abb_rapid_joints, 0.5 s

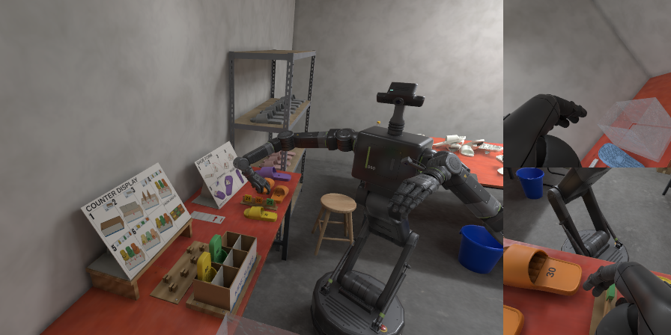R joints 64 70 -78 60 103 -107 -112, 292 -564 90, -36 -29 -89, -36 92 -15, 78, tips 15 0 124, 24 93 126, 6 93 125, -10 40 66, -22 40 59. L joints 61 53 -29 122 41 -76 40, 531 254 426, 57 -6 -82, -82 9 -57, 96, tips 15 12 123, 21 -106 124, 4 -106 125, -13 -107 122, -28 -104 102. Torso joints 320. Base. Camera 1338 489 867, -62 -67 -40, -74 67 2
T_ROB_R: MoveAbsJ [63.5,70.3,-78.4,60.1,102.8,-107.1,-111.8], vmax, fine, tool0;
T_ROB_R: g_MoveTo 78.1;
T_ROB_R: Set_thumb [14.9,0.2,123.9];
T_ROB_R: Set_index [24.1,93.2,125.5];
T_ROB_R: Set_middle [6.3,93.4,125.1];
T_ROB_R: Set_ring [-9.7,40.4,65.9];
T_ROB_R: Set_little [-21.8,39.6,59.1];
T_ROB_L: MoveAbsJ [61.0,53.5,-28.7,121.6,41.1,-76.2,39.6], vmax, fine, tool0;
T_ROB_L: g_MoveTo 96.0;
T_ROB_L: Set_thumb [15.1,12.0,123.1];
T_ROB_L: Set_index [21.1,-105.7,124.2];
T_ROB_L: Set_middle [4.0,-106.2,125.3];
T_ROB_L: Set_ring [-12.5,-106.9,121.5];
T_ROB_L: Set_little [-28.1,-104.4,102.2];
Set_torso [319.7];
Set_base [0.0,0.0,0.0];

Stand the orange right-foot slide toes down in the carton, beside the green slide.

T_ROB_R: MoveAbsJ [52.6,79.4,-77.4,50.4,110.0,-104.7,-143.2], vmax, fine, tool0;
T_ROB_R: g_MoveTo 78.4;
T_ROB_R: Set_thumb [14.9,0.6,124.1];
T_ROB_R: Set_index [24.2,93.3,125.5];
T_ROB_R: Set_middle [6.2,93.5,124.7];
T_ROB_R: Set_ring [-9.7,40.2,65.4];
T_ROB_R: Set_little [-21.6,39.6,59.1];
